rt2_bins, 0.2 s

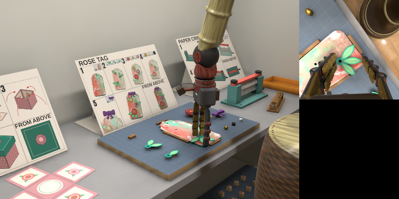R 454 -14 48, 0 0 -100, -84 54 0, 66. Camera -247 859 582, 70 -63 -34, -67 -74 -1

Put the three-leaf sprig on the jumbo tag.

0 129 128 128 128 128 128 113
